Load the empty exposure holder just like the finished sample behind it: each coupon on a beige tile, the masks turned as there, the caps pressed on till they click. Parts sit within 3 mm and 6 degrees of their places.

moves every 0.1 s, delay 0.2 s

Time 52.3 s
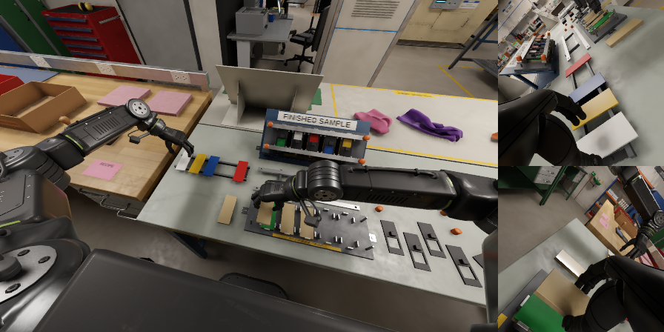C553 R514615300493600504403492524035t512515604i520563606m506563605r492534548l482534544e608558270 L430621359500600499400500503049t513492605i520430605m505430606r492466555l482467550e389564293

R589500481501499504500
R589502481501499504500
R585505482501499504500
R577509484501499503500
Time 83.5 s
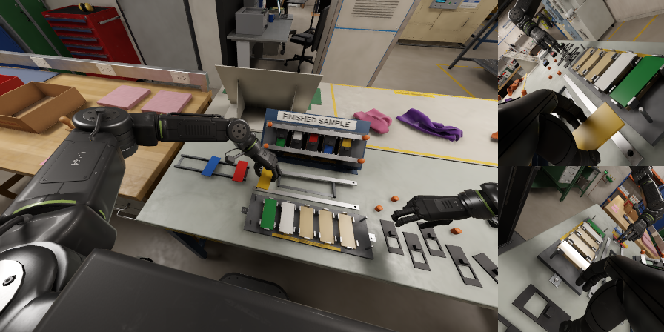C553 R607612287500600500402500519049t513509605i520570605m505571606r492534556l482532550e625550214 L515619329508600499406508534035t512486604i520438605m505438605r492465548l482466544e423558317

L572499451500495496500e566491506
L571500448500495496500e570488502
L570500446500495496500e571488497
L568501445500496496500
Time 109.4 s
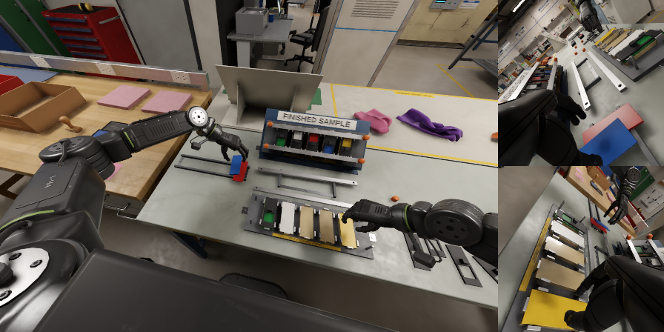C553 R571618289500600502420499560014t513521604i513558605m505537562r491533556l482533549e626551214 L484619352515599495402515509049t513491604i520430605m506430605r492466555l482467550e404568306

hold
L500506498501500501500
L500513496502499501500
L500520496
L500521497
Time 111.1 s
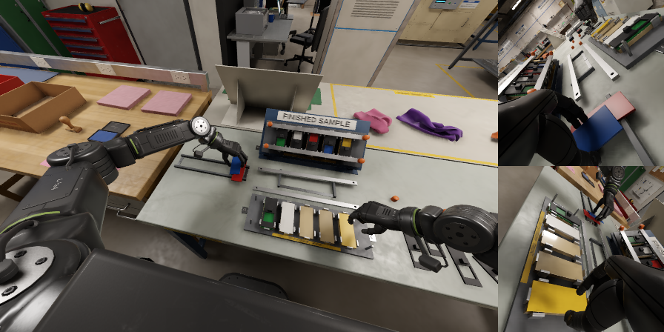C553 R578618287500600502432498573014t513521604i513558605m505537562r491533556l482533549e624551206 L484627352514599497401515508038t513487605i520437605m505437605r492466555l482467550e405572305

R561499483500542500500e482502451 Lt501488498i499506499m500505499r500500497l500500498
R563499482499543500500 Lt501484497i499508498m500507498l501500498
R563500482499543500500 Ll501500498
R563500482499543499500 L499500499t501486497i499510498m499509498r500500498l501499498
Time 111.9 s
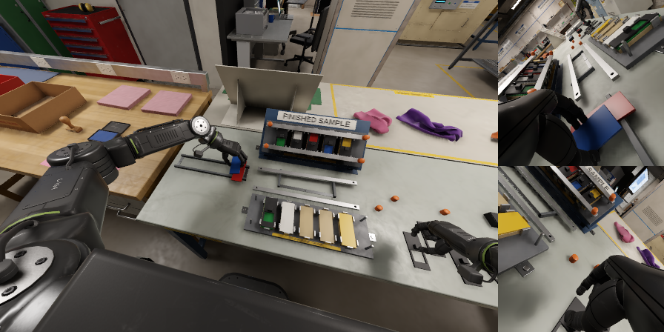C553 R617618276500600501516499599014t513521604i513558605m505537562r491533556l482533549e615553181 L484626352514599497401514508035t512486604i520438605m505438605r492466551l483466546e405571305

R564499482500543500500 L547479460501503500500t501484497i500508499r500500498l500500498
R564499482500543500500e501509503 L558486451501503499500e516496512
R564500482500543499500e504509508 L564492446501503499500e524499515
R563500483500543499500e507508513 L567495443501504498500r500499499l500499499e531501517
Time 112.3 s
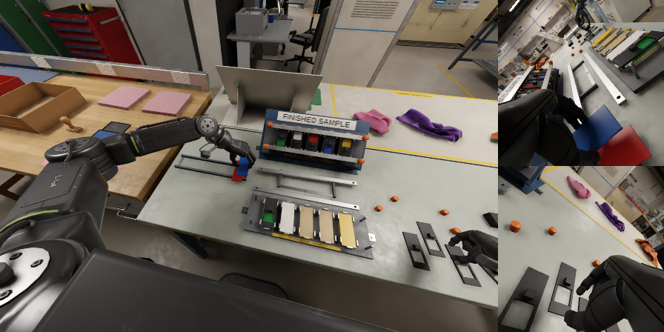C553 R637619271499600500559500581014t513521604i513558605m505537562r491533556l482533549e613556179 L497620342514599498402514511035t512486604i520438605m505438605r492466549l482467544e407569308

R561501483500542499500e510504517 L567497442e538503518
R556502484499539499500e512501520 L567498442500504498500e545505518
R545503487499532499500e511500520 L567499442501504498500
R533504491500524499500 L567499442501504498500r499499499l500499499
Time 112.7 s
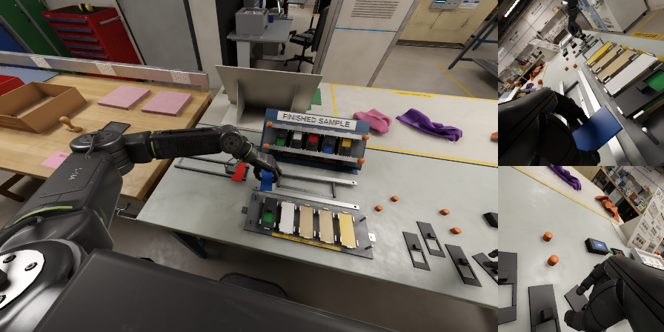C553 R657619265499600500589501546014t513521604i513558605m505537562r491533556l482533549e615557183 L518619324514599499402514514035t512486604i520438605m505438605r492465548l482466543e418569313

R520504495 L567500442501504498500
R509501497500507499500 L566501443501503498500
L563502446501503498500
L557504451501503498500
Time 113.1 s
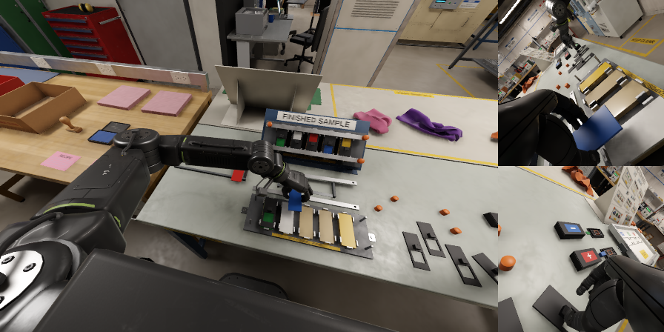C553 R665621263499600500596501527014t513521604i513558605m505537562r491533556l482533549e617557187 L537619309515599499403515518035t512486604i520438605m505438605r491464547l482465542e431572317

R499499500 L544508461
L530511473
L517509485
hold
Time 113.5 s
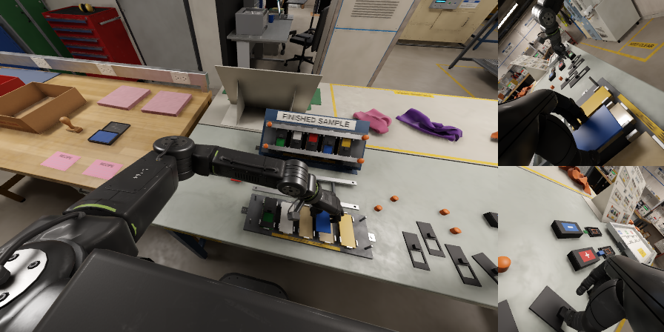C553 R666621263500600500597500526014t513521604i513558605m505537562r491533556l482533549e617557188 L555621294516599499404516521035t512486604i520438605m505438605r491464547l482465542e453578316

L502502497
hold
hold
hold
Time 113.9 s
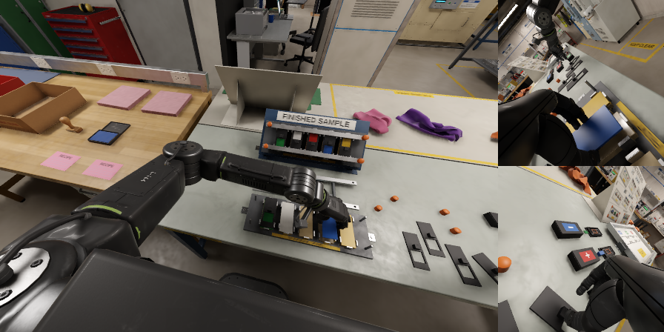C553 R666621263500600500597500526014t513521604i513558605m505537562r491533556l482533549e617557188 L557623292517599499404517522035t512486604i520438605m505438605r491464547l482465542e455580315

hold
hold
R498498499 L498499500
R497498500 L497499500
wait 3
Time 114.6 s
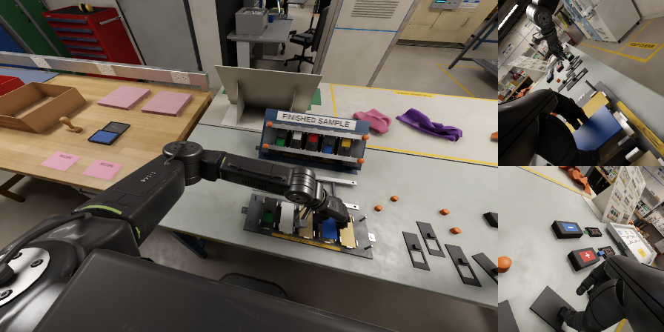C553 R665621263500600500597500526014t513521604i513558605m505537562r491533556l482533549e617557188 L557623292517599499404517521035t512486604i520438605m505438605r491464547l482465542e455580315

hold
R499506496500501500500 L499504498502500499500
R499513493500502500500 L499508497503500499500
R499519493 L499508496503500499500
R499520496 L498506496
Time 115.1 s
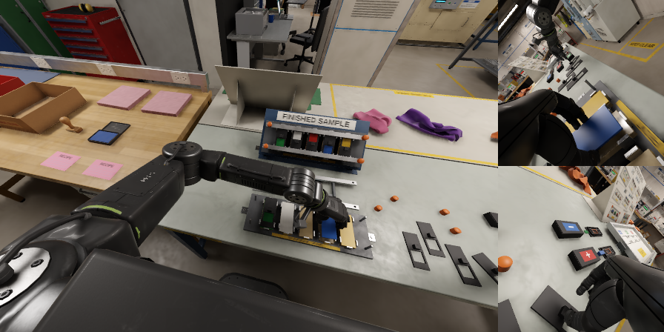C553 R665622263500600500597500525014t513521604i513558605m505537562r491533556l482533549e617557188 L557624292518598501404517522035t512486604i520438605m505438605r491464547l482465542e455580314

R499517498500501499500 L497503496
R499513499 L496501496
R498507499 L494501496
R498503499500500500500 L494500497500500502500
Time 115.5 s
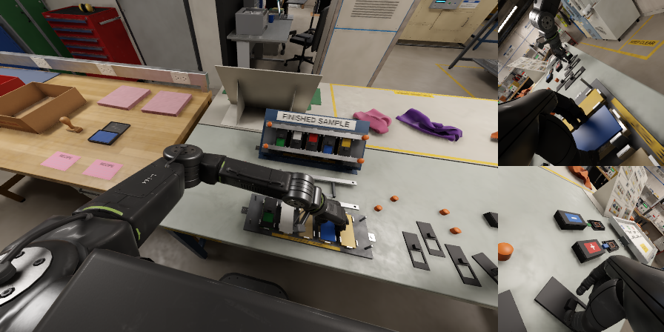C553 R665628262500600500597500524014t513521604i513558605m505537562r491533556l482533549e618557189 L557625291518598502404517522035t512486604i520438605m505438605r491464547l482465542e455582314

L496501498501500507500t503484498r500499500
L499502499501500512500t503485497i498510498
L500503499501500514500
L501503499500500513500e523485503
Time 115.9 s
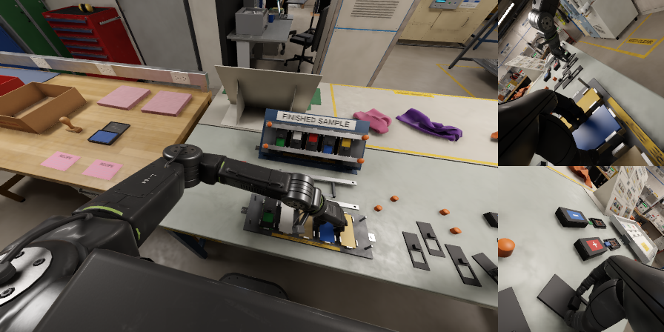C553 R665629262500600500597500524014t513521604i513558605m505537562r491533556l482533549e618557189 L556626290514599503403513522035t512485604i520437606m505437605r491464547l482465542e454582314

L501502500500500509500
hold
hold
hold
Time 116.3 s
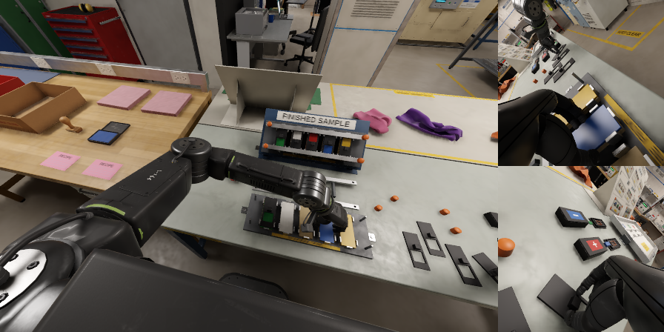C553 R665629262500600500597500524014t513521604i513558605m505537562r491533556l482533549e618557189 L556627291501600503402500522035t513485604i519437605m505437605r491464547l482465542e461576315

hold
R499499500t500502500i500497500 Lt501489499i500507499m500506499
Rt500504500i500495500 Lt500496500i500502500m500502500
R499499500i500495500 L498499499t500501500i500499500m500499500
Rt499504500i500495500 Lt500501500
Rt500503500i501495500 Lt500502500i500498500m500498500
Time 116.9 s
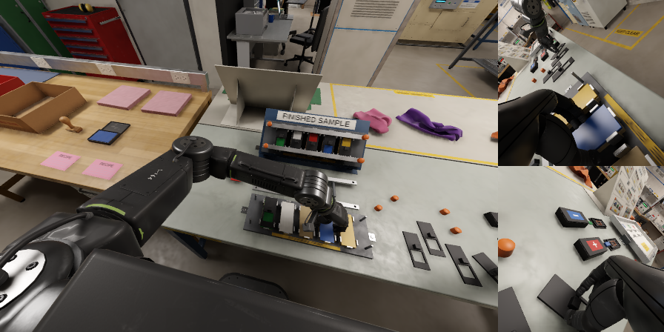C553 R665629262500600500597500524010t513524604i513555605m505537562r491533556l482533549e618557190 L556627291501600503402500522036t513486605i520437605m505437606r491464547l482465542e462576315

Rt500503500i501495500 L499498499t500502500i500498500m500498500
Rt500504500i501494500 L499492499t500505500i500494500m500494500r500501501l500501501
Rt500503499i500496498 L498484500r500500503l501502502
Rt501508497i501491496m500500498r500500498l501500499 L490480507r500501504l500501503
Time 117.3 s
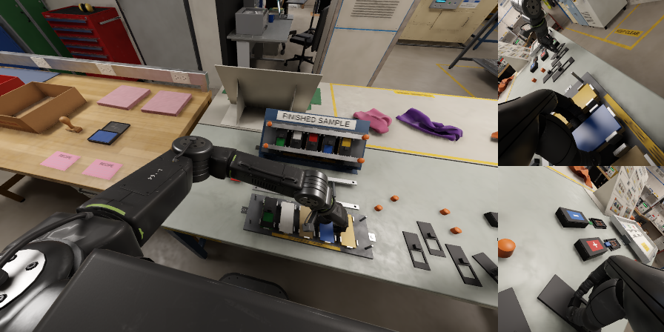C553 R665629262500600500597500524005t513526604i513551606m505537562r491533556l482533549e618557189 L556626291500600503402500522041t512488605i520434605m505434606r491464547l482465542e462576315

R498498500t501514495i502486494m500500497l501500498 L479480516i500499500r500503504l501502504
R498490500t501515495r500500497 L463484529r500502504l500501505
R495479501500498500500m500500497l501500498 L450488539r500501504
R486469502500490499500t502514495r500500498l500500498 L440492546499500500500
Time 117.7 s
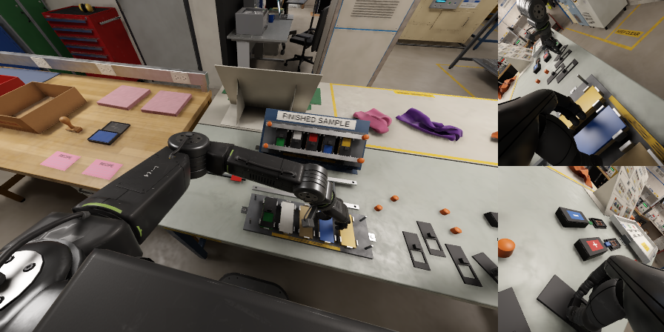C553 R665629262500600500597500524003t512527604i513549605m505537560r492533554l482533548e618557189 L552621293501600503402500522050t512492605i520430605m505429605r492466552l482467546e456573318

R475464505501480499500m500500497r500500498 L436496550l501500501
R463467508502471499500r500500498l500500498 L434498552r500500501e436486497
R456474509502465499500 L433499553499500501500e439489492
R452482511502461499500t502513496m500500498r500500498l500501498 L433499553l500500501e443489489
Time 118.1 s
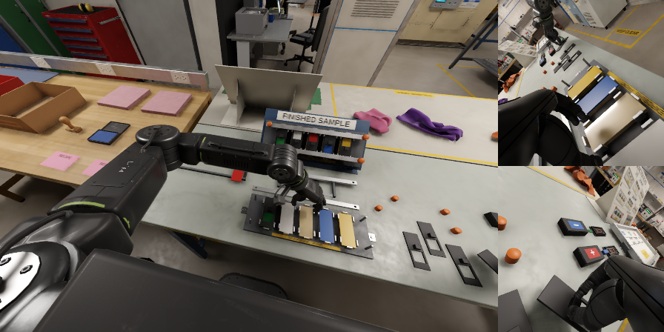C553 R662621263500600500595500532003t512528604i513549605m505537558r492533552l482533546e616557185 L537619306501600503402500522050t512492605i520430605m505429605r491466555l482467549e441570318

R450488512502459500500 L433499553e448492486
R448492512503459500500m500500498r500501498 L433500553499500500500e454493485
R448495512503458501500 L433500553
R448497512503458501500m500500498r500501498l500501499 L436501550
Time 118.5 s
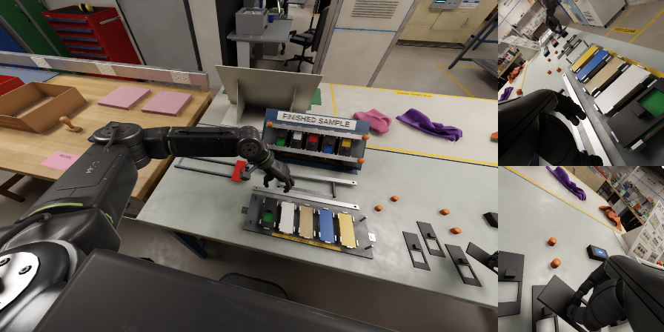C553 R646615267501600502571498571003t513527604i513549605m505537555r492533550l482534544e611555177 L515618325500600502402500522050t512492605i520430605m505429605r492466555l482467550e418567314

R448498512503458501500e501489501 L442502546
R449499513503459501500e504491505 L454504536499500501500
R449499513503459502500e506494507 L467506526
R449500513502459502500m500501499r500501499e509497512 L480504515
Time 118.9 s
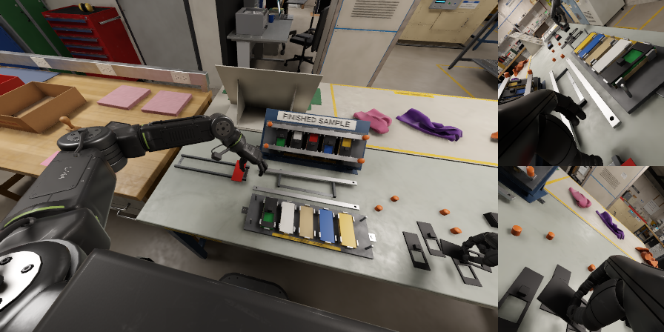C553 R632614271499600504538496593003t513527604i513549605m505537554r492534548l482535543e611552176 L497619339501600501402501522050t512492605i520430605m505429605r492466555l482467550e411566311

R449500513502458502500e512500518
R449500513502458503500e514503522
R448499513502458503500e515505524
R448499513502458503500
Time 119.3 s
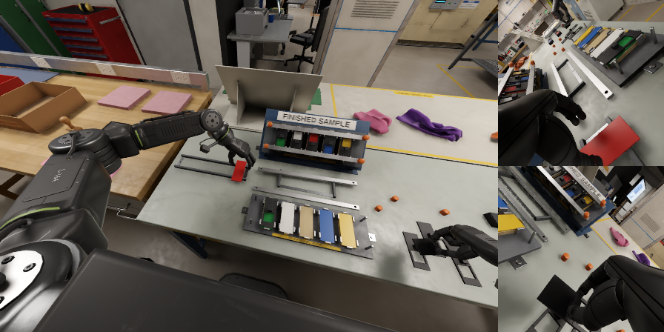C553 R616614275496600505494495600003t513527604i513549605m505538553r492535547l482535543e613551178 L489620346500600500402500522050t512492605i520430605m505429605r492466555l482467550e408566309

R448499513501458503500
R448499513501458503500
R448499513501458503500
R448499513500458504500
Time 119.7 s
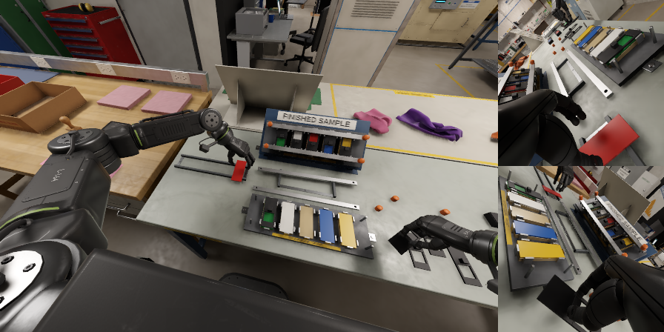C553 R598614280491600503446492584003t513527604i513549605m505538552r492535547l482535543e619552190 L489620346500600500402500522050t512492605i520430605m505429605r492466555l482467550e408566309

R449500513500459504500
R451503512500461503500
R455507511500464503500 L499500499
R464512508500472502500
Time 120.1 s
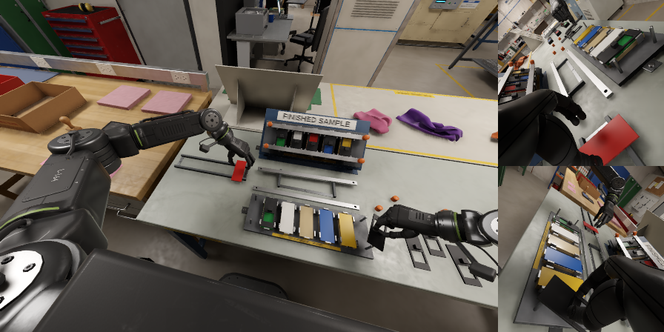C553 R584614283488599500418490556003t513527604i513549605m505538552r492535547l482535543e624551203 L489620346500600500402500522050t512492605i520430605m505429605r492466555l482467550e408566309

R475516505499481501500
R486513502500489501500
hold
hold
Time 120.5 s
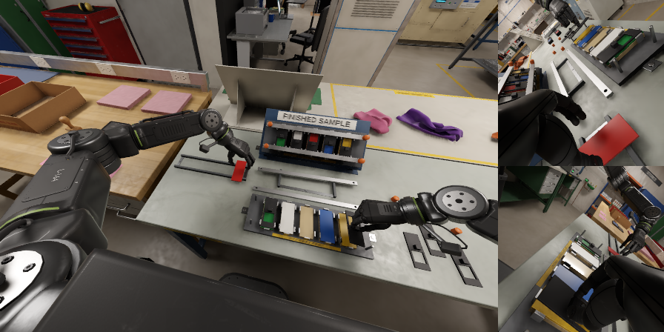C553 R571618286487599494404488524003t513527604i513549605m505538552r492535547l482535543e626551222 L489620345500600500402500522050t512492605i520430605m505429605r492466555l482467550e408566309

R499500499500500500500
R499500499
hold
L499500499
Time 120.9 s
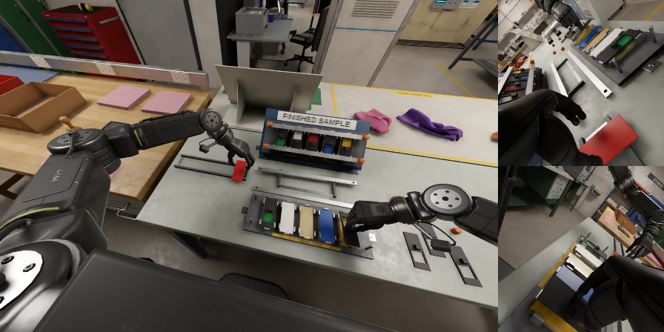C553 R571619286486599494403488522003t513527604i513549605m505538552r492535547l482535543e626551224 L489620345500600500402500522050t512492605i520430605m505429605r492466555l482467550e408566309

R500504499500501500500 L497506499500498500500
R500508499501502499500 L494512499
R500509500 L494518499501498500500
R500506501 L496520499
R500503502 L498518499
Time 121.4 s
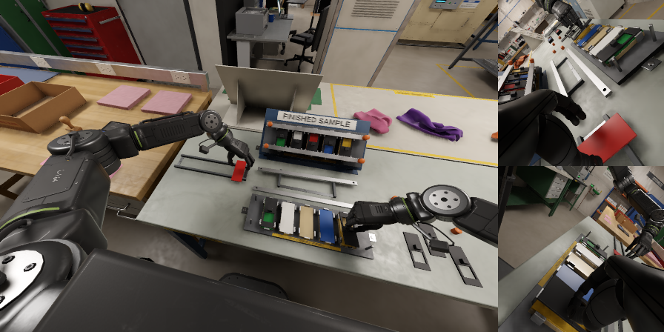C553 R571621287486599494403488523003t513527604i513549605m505538552r492535547l482535543e626551224 L488623345500600500402500521050t512492605i520430605m505429605r492466555l482467550e408567308

R500501503501501500500 L499514499
R500501501505501499500
R500501499508501498500
R502501497508501498500 L499501499
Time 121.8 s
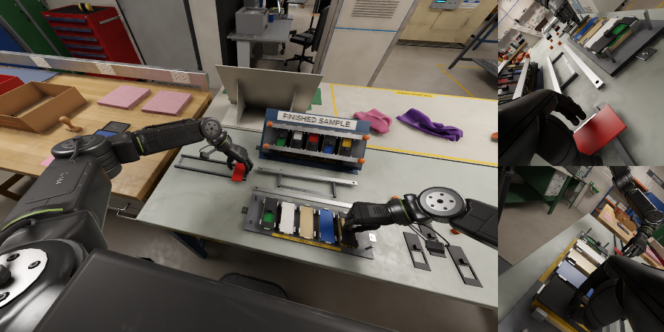C553 R571622287487599495404488524003t513527604i513549605m505538552r492535547l482535543e626551224 L487628345500600500402500520050t512492605i520430605m505429605r492466555l482467550e408569308

R503501497505501498500
R502501498501500494500
R499502499499500491500
R497502500498500490500e501495511
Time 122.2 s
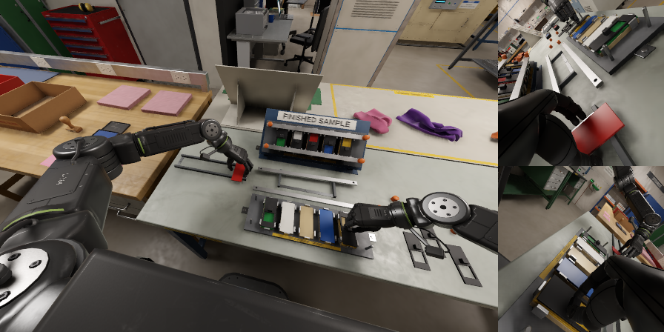C553 R572623287489599502404489524003t513528604i513549605m505538552r492535547l482535543e626552221 L487629346500600501402500520050t512492605i520430605m505429605r492466555l482467550e408570308

R496502500499500492500
R497501500499500495500
R498500499
hold
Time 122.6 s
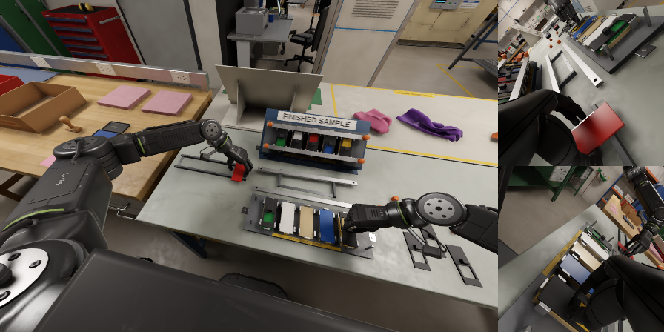C553 R571623287498600501403498524003t513528604i513549605m505538552r492535547l482535543e626551223 L487629345500600501402500520050t512492605i520430605m505429605r492466555l482467550e408570308

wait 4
L500499499
hold
hold
Rt500507498i501493498 Lt500494500i500505500m500506500
Rt501500500i500499500 L500500500t500489500i500511500m500511500
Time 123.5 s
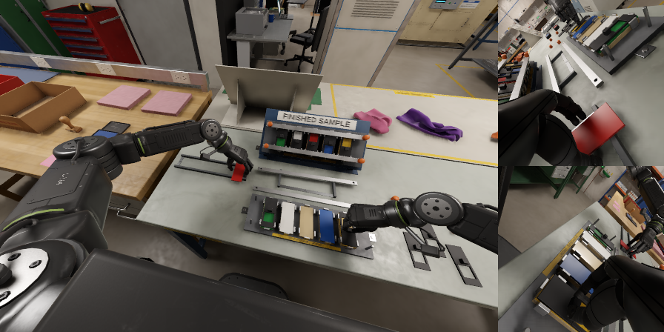C553 R571623287500600500403500524003t513527604i513549605m505538552r492535547l482535543e626550224 L487629345500600501402500520050t512492605i520430605m505429605r492466555l482467550e408570308

R499499499t500499500i500501500 Lt500496500i500502500m500502500l500500499
Rt500499500i500502500 Li500501500m500501500l500499500
Rt500498500i500502500 Lt500497499i500503499m500503499
Rt500498500i499503500 Lt501491499i500507499m500507499r500500498l500500499
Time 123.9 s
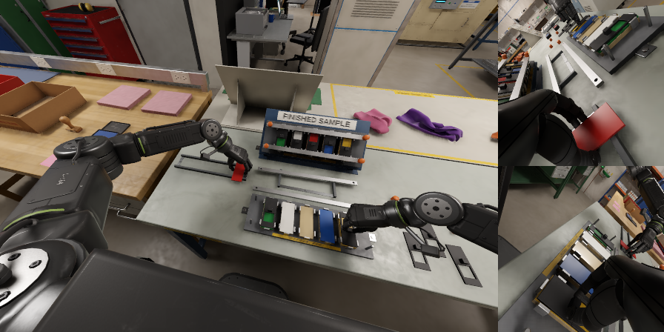C553 R571623287500600500403500524006t513525604i513550605m505538552r492535547l482535543e626550224 L487629346500600501402500520040t512487605i520435606m505435606r492466555l482467550e408570308

Rt500495500i499506500m500498503r500499503l500499502 Lt501485498i500509499m500509498l501500498
R500498499t500496500m500499503l501498503 Lt501484497r500500497
R500493499t500498500i500504500m500500505r500499506l501498505 Lt501484497i499508499m500508498l501500498
R502487499500502500500i500502500m500500503l500500503 L500498499t501484497r500500498l500500498
